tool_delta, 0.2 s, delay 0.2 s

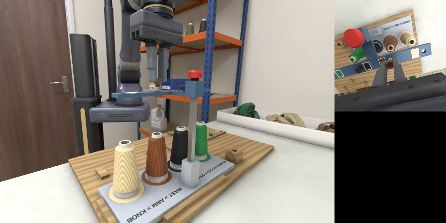R -22 -1 376, 0 100 0, -76 0 -65, 17. Base. Camera 284, 0 21 98, 100 -2 0

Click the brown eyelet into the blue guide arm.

R499500505500500500483 B500500500
